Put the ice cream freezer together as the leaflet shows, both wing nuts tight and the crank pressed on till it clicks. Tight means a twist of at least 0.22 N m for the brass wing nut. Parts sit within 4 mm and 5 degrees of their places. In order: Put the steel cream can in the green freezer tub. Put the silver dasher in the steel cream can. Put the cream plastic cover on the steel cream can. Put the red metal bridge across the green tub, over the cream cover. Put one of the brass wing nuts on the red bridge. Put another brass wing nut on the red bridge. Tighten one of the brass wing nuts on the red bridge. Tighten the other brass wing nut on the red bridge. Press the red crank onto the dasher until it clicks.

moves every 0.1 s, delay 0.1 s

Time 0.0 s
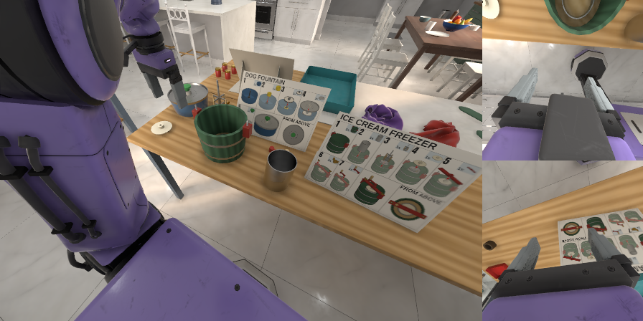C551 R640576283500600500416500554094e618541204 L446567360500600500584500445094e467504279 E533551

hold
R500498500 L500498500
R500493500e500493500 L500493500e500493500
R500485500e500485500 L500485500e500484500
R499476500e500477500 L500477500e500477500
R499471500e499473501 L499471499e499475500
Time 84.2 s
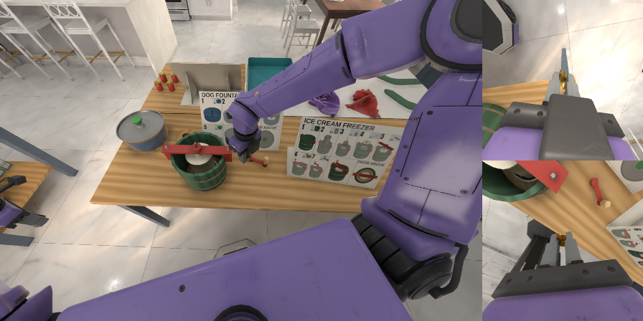C557 R502623330500600500572500569015e555513296 L329644280499600500408500538015e395537267 E484558

R500500501500499500500 L501499501 B500500500
R499499502500494500500 L506498505500502500500
R497499503500486500500 L514496510500505500500
R495498506500474500500 L526492520500509500500
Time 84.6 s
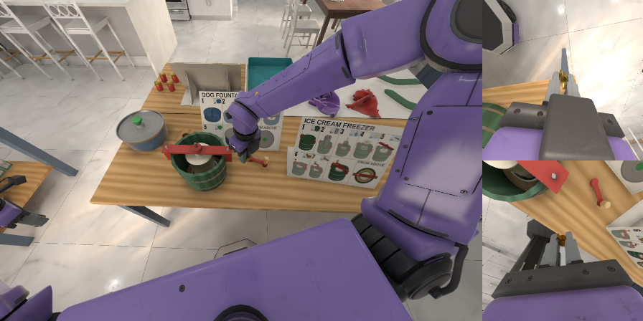C557 R502623330500600500570500571015e556513296 L330644281499600500408500539015e395537267 E484558

R493497509500463500500 L537488529500513500500
R492497511500455500500e506511514 L545485536500516500500
R491497513500452500500e504512514 L549484537500517499500
R490497512500450500500e503512514 L550484538500517499500
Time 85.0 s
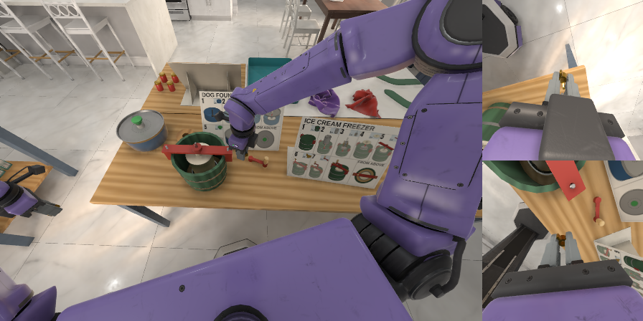C557 R499622333501600500536500593015e558516301 L341640290499600500414499552015e404532270 E484558

R489497512500450500500e503513514 L549485537500517499500
R489497512500450501500e502513513 L549485538500518499500
R490497513499450501500e501513513 L549485538500518499500
R490497512499450500500 L549484538500518499500
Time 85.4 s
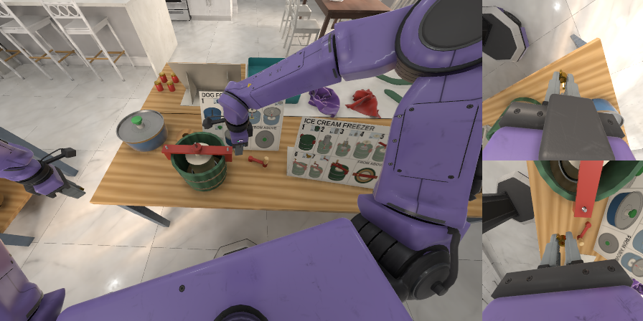C557 R495621337500600500473500596015e559521306 L359635304499600500428499569015e417526273 E484558

R490498512500450500500 L549485538500517500500
R489499512500449500500 L549485538500517500500
R490499512500449501500 L549485538500517499500
R490499512500450501500e495511509 L549485538500517499500
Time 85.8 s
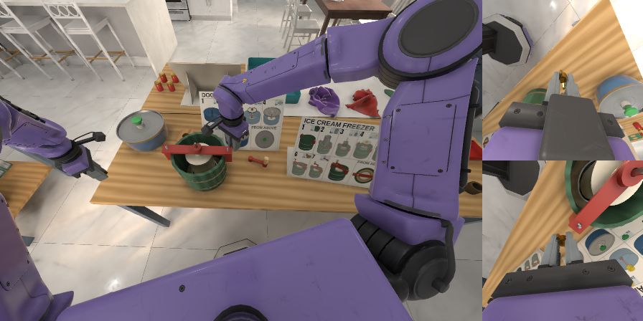C557 R492621342500600500421501562015e558526310 L377629318499600500445499584015e429524274 E484558

R490500512500450501500e493510507 L549485538500517499500e517498499
R489502512501450500500 L549485538500518499500e510498498
R489504512501450500500 L549486538501518499500e505499499
R490507510500454500500 L549488539501517499500e502502502
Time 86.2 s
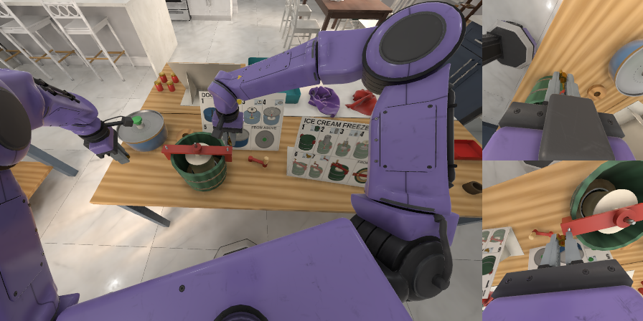C557 R488621346500600499400500502015e556530314 L395623331500600500465500594015e436523274 E484558

R493509508500460500500 L549491538500517500500e502506506
R496508506500470500500 L545496535500515500500e502511509
R497506504500480501500 L539502530500512500500e499513511
R499504502500490500500 L527507521501507499500
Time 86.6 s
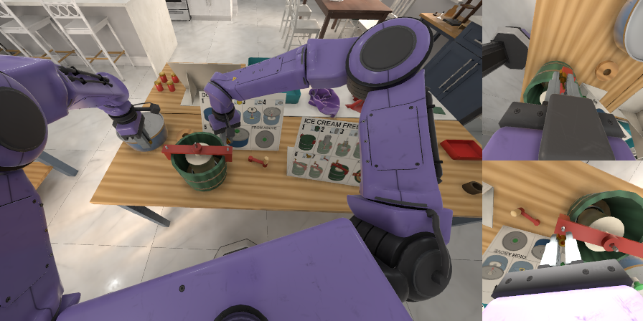C557 R485623350500600499412500452015e554534316 L413620345500600500486500599015e437525276 E484558

R499501500 L515510512
L506508504
hold
hold
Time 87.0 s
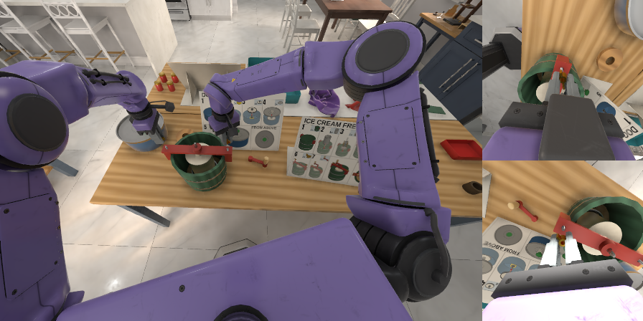C557 R485624350500600499417500445015e553535317 L420623351500600500492500600015e437529279 E484558

hold
hold
hold
hold
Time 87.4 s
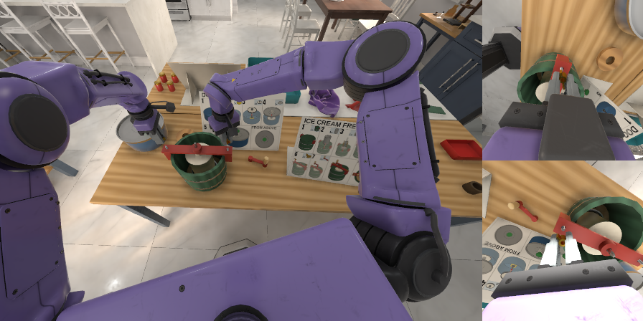C557 R485624350500600499417500445015e553535317 L421623351500600501492499600015e437529279 E484558

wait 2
R501505498 L501505499
R501511496 L502511499
R502516494 L503516499499500501500
R502516495500500501500 L503516499
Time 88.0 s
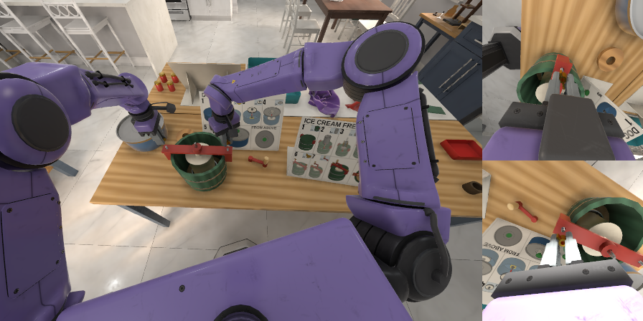C557 R485626350500600499417500445015e553536317 L421625351500600501492499600015e437529279 E484558

R502514496 L502514500
R501511498 L501511499
R500509499 L500509500
R499508500 L500507500e495503502
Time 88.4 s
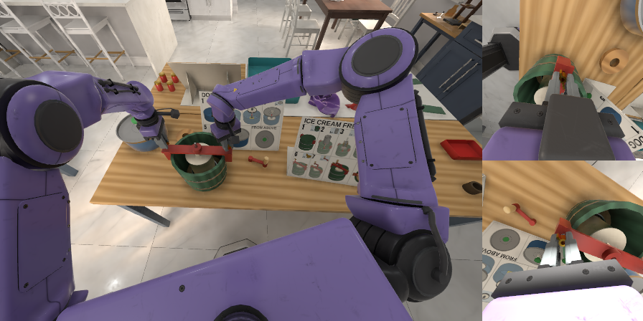C557 R485631348499600499417499445015e554538318 L422630351500600500492500600015e438532281 E484558

L499505500
hold
R500501500
hold
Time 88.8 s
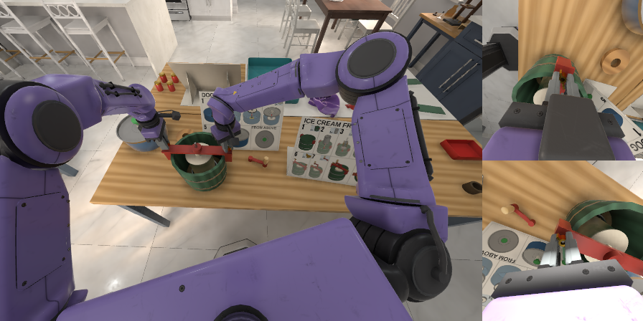C557 R485633348499600499417499445015e553539319 L422632351500600500492500600015e436532282 E484558

hold
R500501500501524499500 L499502500500525500500
R500501500500549499500 L499502500500550500500
R500501500500567499500e493492495 L499502500500567500500
R500501500500571499500 L499502500500570500500
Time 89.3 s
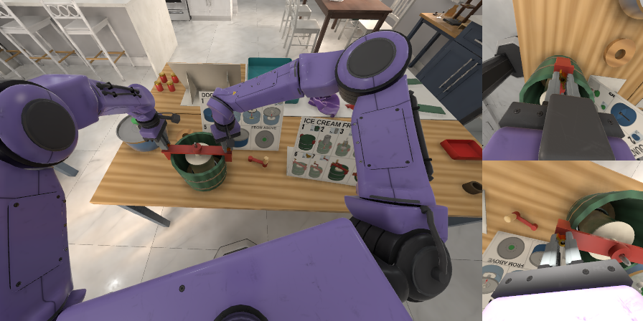C557 R485633348499600500405499468015e553538319 L422632351500600500518500598015e434532281 E484558

R500501500500571499500 L499502500499571500500
R500501500499571500500e491492494 L499502500499571500500
R501501500499571500500 L499502500499571500500
R501501500499571499500 L500502501500571500500
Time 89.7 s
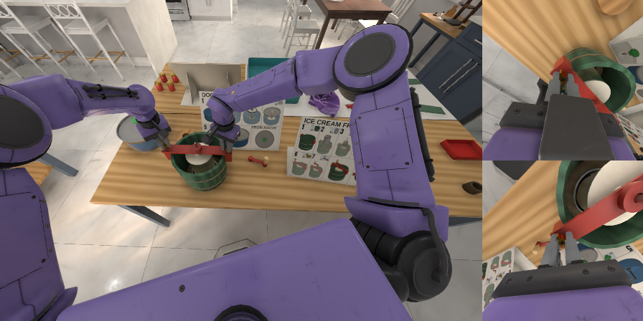C557 R485633348499600500415499553015e550535317 L422632351499600500588501548015e425532280 E484558

R501501500499571499500e489491493 L500502501499571500500
R501501500499571499500 L500502501499571500500
R501501500499571499500 L500502501499571500500
R502501499499571500500e486490490 L501502500500571499500e472514496
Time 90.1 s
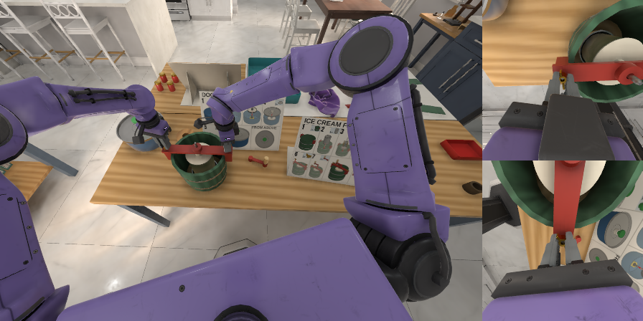C557 R485633349499600500488499599015e546532315 L422632351499600500593501462015e417534279 E484558

R502501499499571500500 L501502500500571499500
R502501499499572500500 L501502500500571499500
R502501498498571499500e482491489 L501502500499572500500
R502501498498571500500 L502502500499572500500
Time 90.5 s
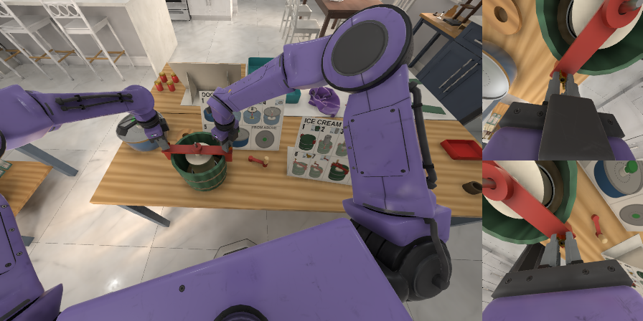C557 R485633349499600501570500571015e542528311 L422632351499600500529500404015e408539277 E484558

R502501498498571500500e488495493 L502502500499571499500
R501501498499572500500e495499497 L502502499499571499500
R501501498499571500500e499501500 L502502499499571499500
R501501498499571500500e500501501 L502503499499572500500
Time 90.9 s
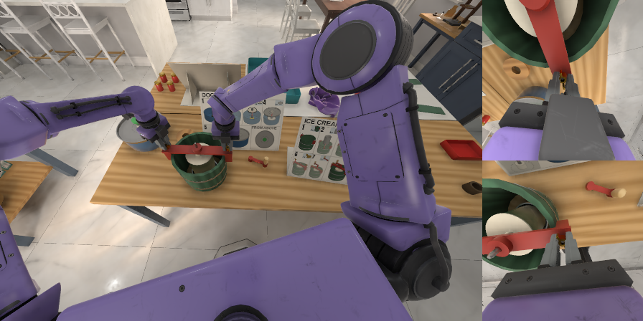C557 R485633349500600501599501490015e537526308 L422632351499600500443500418015e401545276 E484558

R501501498499571500500e500501501 L501503499499571499500
R500501498499571501500e501501501 L501503499499571499500
R500501498499571501500e501501501 L501503499499571500500
R500501498499568501500e502501502 L501503499499569500500
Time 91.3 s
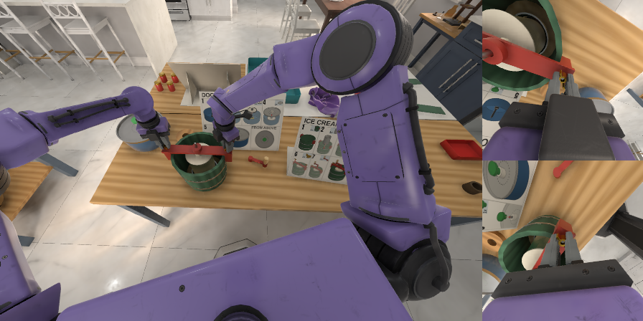C557 R485633349500600501554501416015e537526307 L421632351499600501400499492015e396551276 E484558

R500501498499554501500 L501502499499554500500
R499501499499537501500 L500502499499537500500
R499501499499525501500 L501503499499526500500e496512500
R499501499499522500500 L502503498499523500500e492524499
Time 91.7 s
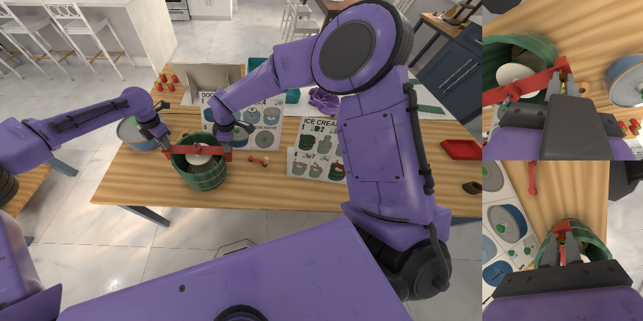C557 R485634349500600500487500401015e536526307 L422632351500600501419499559015e393556275 E484558

R499501499500521500500 L503503498499522500500e488545498
R499501499500521500500e495499497 L503503499499522500500e490565497
R499501499500520500500 L502502499499521499500e497574498
R499501499500518501500 L502502499499518499500e506571498
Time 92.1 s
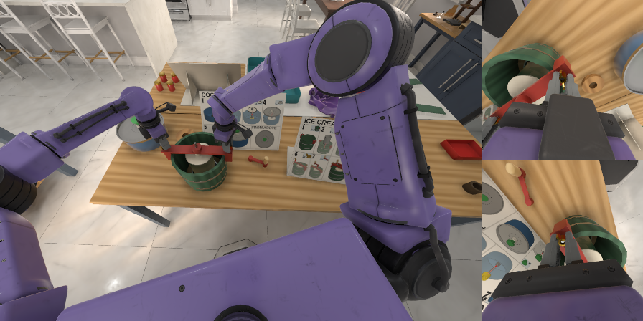C557 R486633348500600500461500408015e535525305 L422632351498600500439499579015e389569274 E484558

R500501499500514501537 L501503499500513498537e511559498
L500503499500508498500e509538498
R500501500500494500500 L500503499500495499500
R499500500500469500500 L500505499500470500500e500503499
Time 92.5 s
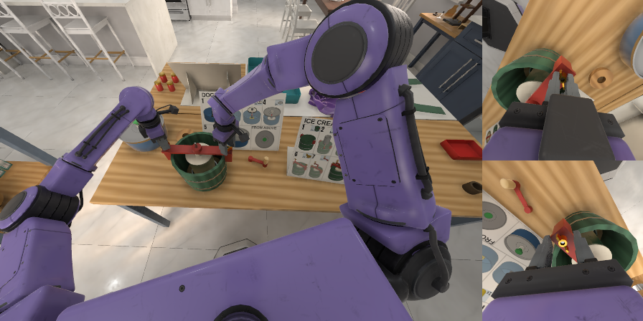C557 R485634348500600500444500417052e534525305 L422632351499600500454500589015e392590274 E484558

R498500501500446500500 L500506499500446500500e498497499
R499500501500433500500 L500505499500433500500e497494499
R500500501500430500500 L500500500501430500500e495489499
R501499500501430500500 L500500500501430500500
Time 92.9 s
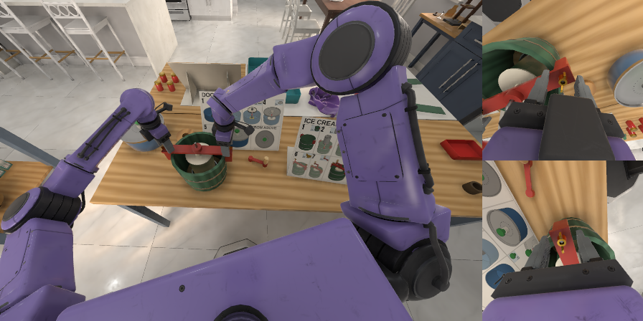C557 R485634348500600499496499400052e538527308 L422633351499600500415500552052e392590274 E484558

R500500499501430501500e515508510 L501499500501429500500e496488500
R500500499500430501500 L501499500500429500500
R500500500500430500500 L500500500500429500500e498489500
R500500501500430500500 L499500500500430500500
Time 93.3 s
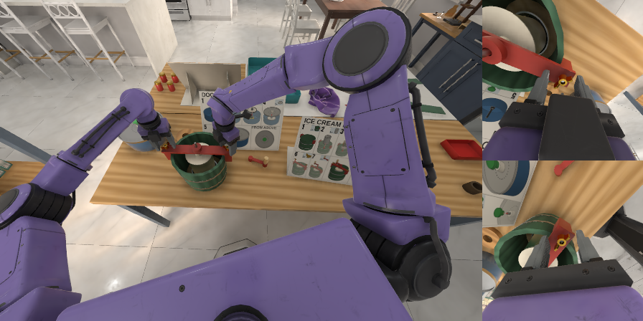C557 R485634348500600500575500434052e544530313 L422633351499600500406499466052e390585274 E484558

R500500500501430500500 L500500500500430500500e498489500
R500500500500430500500 L500499500501430500500
R500500499500430500500e508508505 L500499500501430500500e498490500
R500500500500430500500 L500500499500430500500
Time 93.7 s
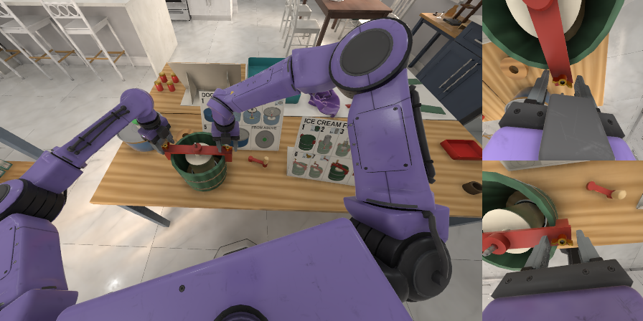C557 R485634348500600500599500517052e548534316 L422633351500600500467500406052e389580274 E484558

R500500500500429501500 L500500499500430500500e499489500
R500500500500429501500 L500500500500429500500
R500500500500430500500e506506504 L501500500500429500500e500489501
R500500500500430500500 L500500500500430500500
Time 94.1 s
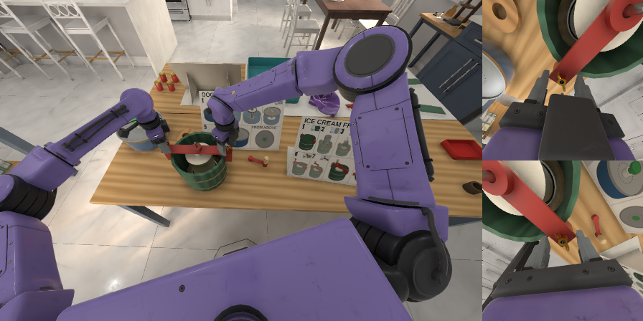C557 R485633348500600500548500588052e552537318 L422633351499600500553500415052e389575274 E484558

R500500500500430500500e502504503 L500499500500430500500e501489501
R500500500500430500500 L499499500500430500500
R500500500500430501500 L500500500500430500500e501489500
R500500500500429501500 L501500500501430500500
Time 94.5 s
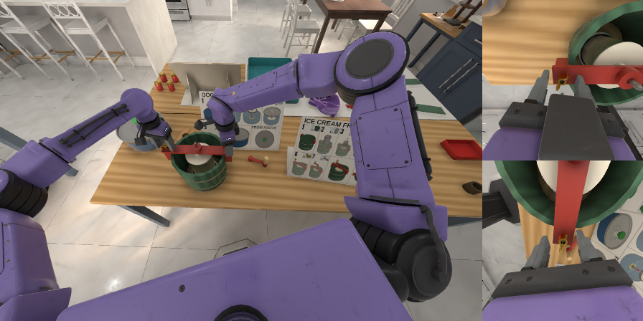C557 R485634348500600500463500593052e553539319 L422633351499600500599501488052e389571274 E484558

R501500499500429500500 L501500500501430500500e502486501
R500500499500430500500 L500499500500429500500e502487500
R500500500500430500500 L499499500500429500500
R500500500500430500500 L499499500500430500500e503486500
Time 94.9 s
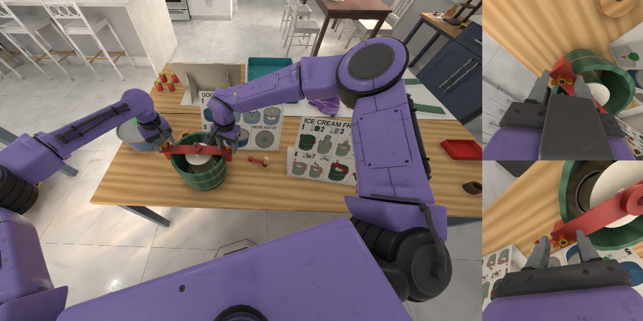C557 R485634348500600500404500529052e555541320 L422633351499600500572500570052e390566274 E484558

R500500500500437500500 L500500500501437500500
R500500500500455500500 L501500499500456500500
R500500500500475500460 L500500500500475500460
R500500500500489500460 L500500500500489500460
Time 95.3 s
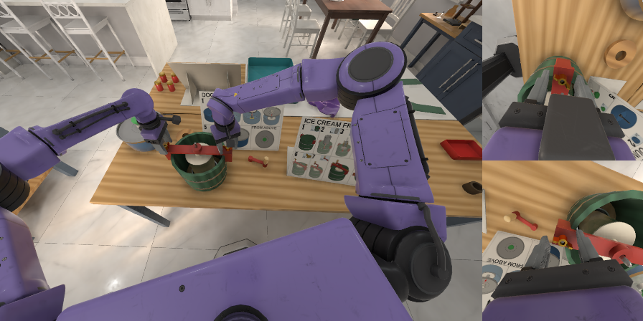C557 R485634348500600500412500453052e556543321 L422633351499600500501500600052e391561275 E484558

R500500500500496500460 L500500500500496500460
R500500500500499500483 L500500499500500500484
hold
hold
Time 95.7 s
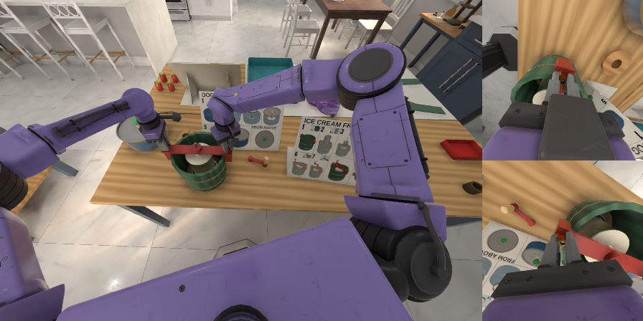C557 R485634348500600499417500444015e556543321 L422633351500600500492500600015e392560275 E484558

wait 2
R500500500500525500500 L500500499500525500500e496509498
R500500500500550500500e497495498 L500500499500550500500
R500500500500567500500 L500500499500567500500
R500500500500570500500 L500500500500570500500e496516499
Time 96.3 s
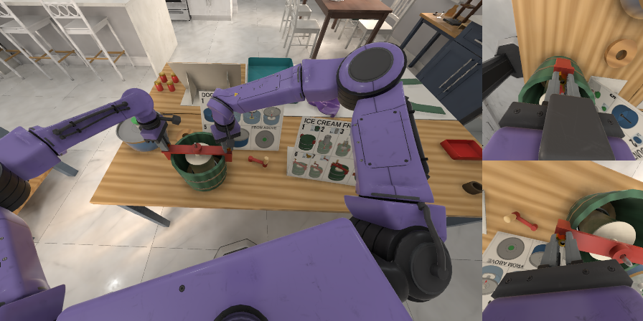C557 R485634348500600499405499468015e556543321 L422633351500600500518500598015e391562275 E484558

R501500500500571499500 L500500500500571500500
R501500500500571499500 L500500500499571500500e498516500
R501500500500571499500 L500500500499571500500
R501500500500571499500e494493496 L500500500499570500500e498515499
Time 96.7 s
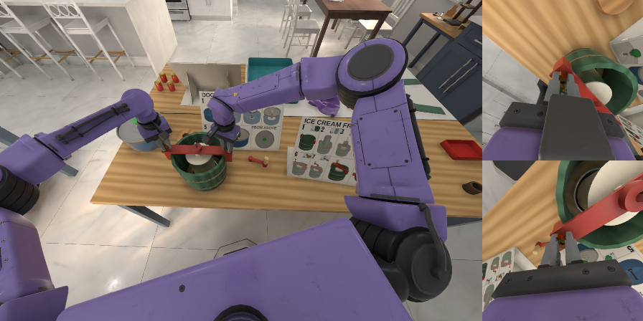C557 R485634348499600500416500554015e555541320 L422633351499600500588500547015e390568274 E484558

R501500500500571500500 L500500500500570500500
R502500499499571500500e497496498 L501500500500570500500e499515499
R502500499499571500500e493491495 L501500500499571500500
R502500499499571499500 L501500500499571500500
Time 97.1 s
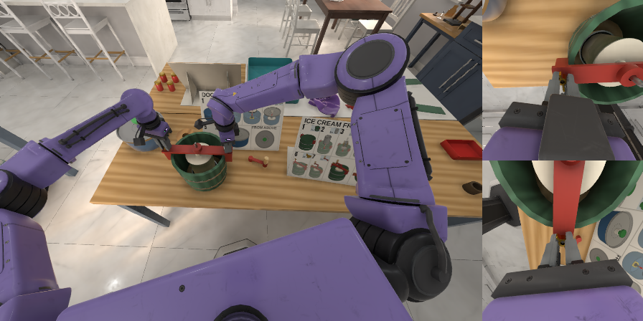C557 R485634349499600500489500599015e554539319 L422633351499600500592501462015e389572274 E484558

R502500499499571499500 L501500500499571500500e501513500
R502500498499571499500 L501500500500570500500
R501500498499571500500 L501500500499570500500e501516498
R501500498499570500500 L501500500499570500500
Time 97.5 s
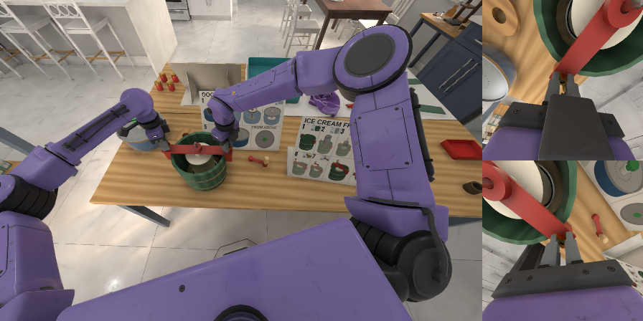C557 R485633349499600501571500571015e551536317 L422633351499600500528500404015e389577274 E484558

R501500498499570500500 L501500499499571500500e502515499
R501500498499571500500 L501500499499571499500
R501500498499571500500e488490491 L501500499499571499500e502513500
R501500498499571500500 L501500499499570500500
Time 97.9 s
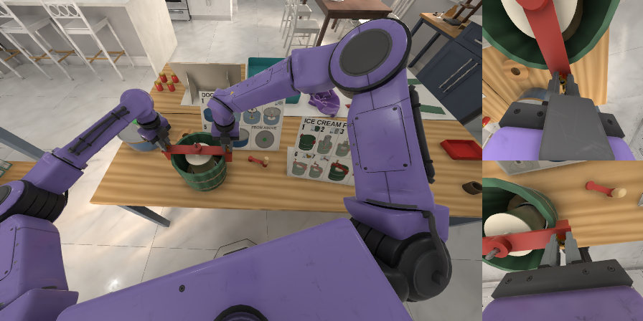C558 R485634349500600501599500490015e547533315 L421634351499600500442500418015e389582273 E484558

R500500498499570500500 L501500499500570500500e503513500
R500500498499570500500 L501500499499570500500
R500500498499570500500e484491489 L501500499499571500500e504514500
R500500498499571500500 L501500499499571500500
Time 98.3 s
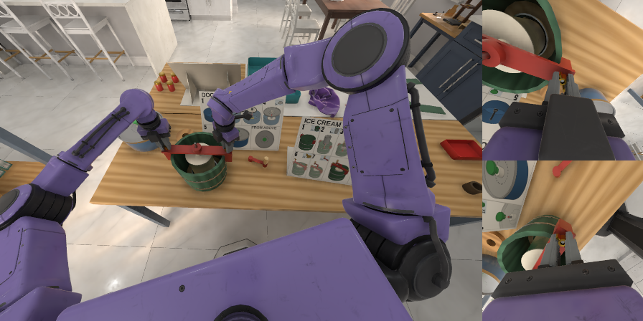C558 R485634349500600500554500416015e542530312 L421634351499600500400499493015e390586273 E484558

R500500498500571500500 L501500499499571500500e505514500
R499500499500567500500 L501500499499567500500
R499500499500550500500 L501500499499550500500
R499500499500531500537 L501500499500531500537e503507500
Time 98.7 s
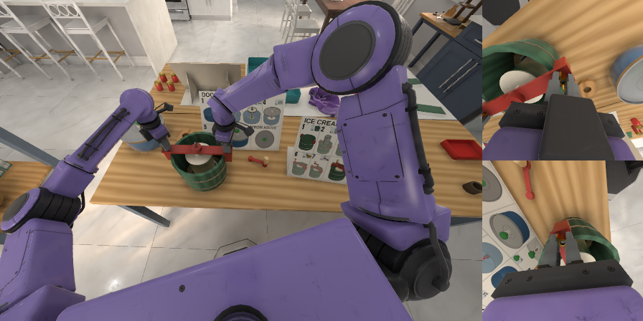C557 R485634348500600500469500405015e536526307 L421633351499600500432499573015e392591273 E484558

R499500499500514500500 L501500499500514500500
R500500500500502500500 L500500499499502500500
R501500500500477500500 L500500500500477500500e500498501
R501500500500452500500 L500500500500452500500
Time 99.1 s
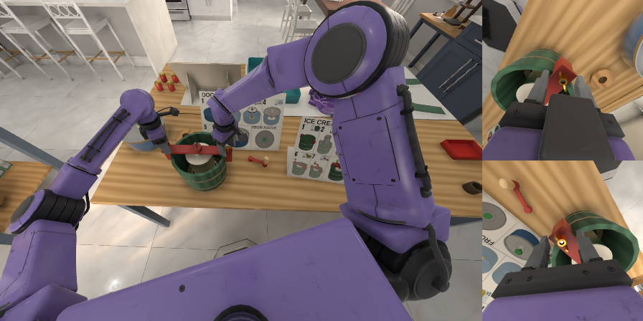C557 R485634348500600500444500417052e534526306 L422634351499600500454499589052e392593273 E484558

R501500500500435500500e517507512 L500500500500435500500e496492500
R500499501500430501500 L500499500500430500500
R500500500500429500500 L500500500500429500500e497490500
R500500500500430500500 L499500500501429500500
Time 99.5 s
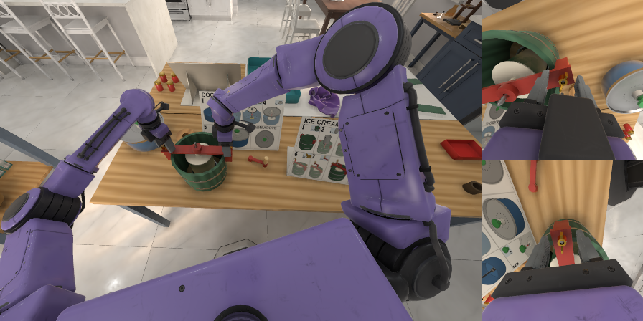C557 R485634348500600500511500401052e539528310 L422634351500600500408500539052e391590273 E484558

R500500500501430500500e513508509 L500500500501430500500e497490500
R500500500500430501500 L500500500500430500500
R500500500500429500500 L501499500500430500500e498491500
R500500500500430500500 L500499500500430500500
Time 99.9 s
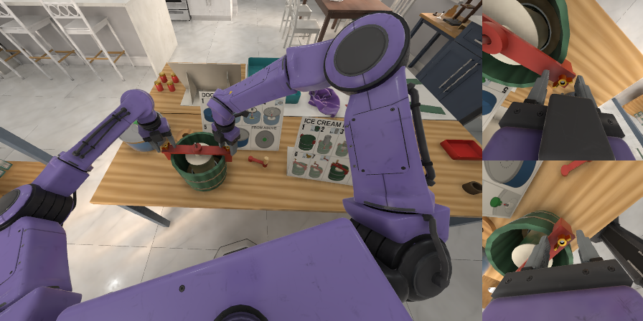C557 R485634348500600500584500446052e545531314 L422634351500600500412500452052e390585273 E484558

R500500500500430500500 L500500500500430500500e498489500
R500500500500430501500 L499500500500429500500
R500500500500429501500e508507505 L500500499500429500500e498489500
R500500500500430501500 L500499500500430500500
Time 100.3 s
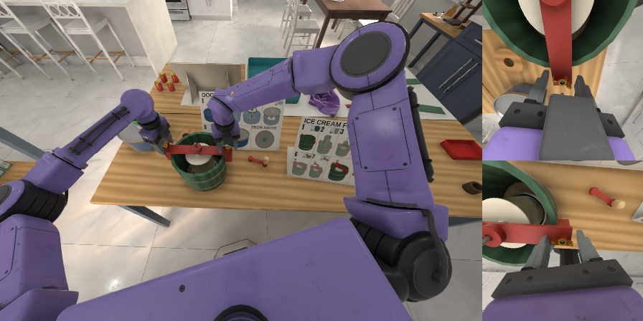C557 R485634348500600499595500532052e549535317 L422634351500600500482500402052e389581274 E484558

R500500499501430500500 L501499500500430500500e499488500
R500500499501430500500 L500500500500430500500e499488500
R500500500500430500500 L500500499500430500500
R500499500500429500500e505506504 L500500500500430500500e500488501
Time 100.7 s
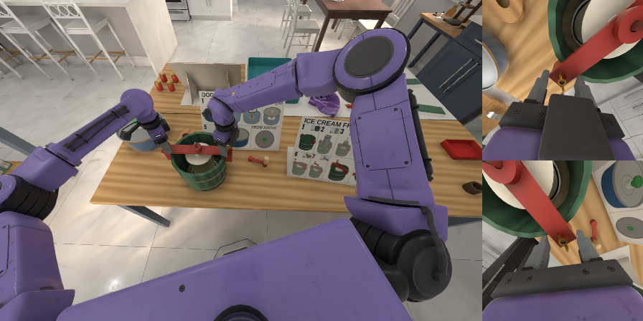C557 R485634348500600500535500594052e552537318 L422634351500600500565500424052e389576274 E484558

R501499500500430500500 L500499500500429500500
R500500500500430500500e503502502 L500500500500429500500e501489501
R500501500500430500500 L500499500500430500500
R500500500500429500500 L500500500500430500500e501490500
